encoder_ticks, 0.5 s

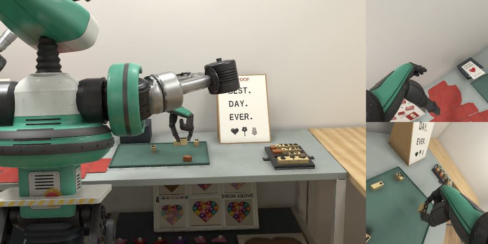R joints 114 62 -109 114 68 -111 127, 459 -340 74, -14 -4 -99, 16 -99 2, 11, tips 15 28 124, 15 64 125, 6 43 65, -10 41 57, -22 40 53. L joints 115 15 -55 73 58 -108 46, 588 51 401, 0 -1 -100, -100 0 0, 96, tips 15 12 123, 21 -106 124, 4 -106 125, -13 -107 122, -28 -104 102. Torso joints 185. Base. Camera -1196 -367 551, 97 2 -25, 1 -100 -4
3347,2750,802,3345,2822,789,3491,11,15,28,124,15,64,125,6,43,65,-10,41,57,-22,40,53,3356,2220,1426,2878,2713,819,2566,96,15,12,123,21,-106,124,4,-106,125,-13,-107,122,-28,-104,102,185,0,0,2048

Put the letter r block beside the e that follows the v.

3409,3122,740,3486,2525,1031,2991,0,16,39,121,17,54,123,6,44,63,-10,41,56,-21,41,52,3356,2221,1426,2878,2713,819,2566,96,15,12,123,21,-106,124,4,-106,125,-13,-107,122,-28,-104,102,185,0,0,2048
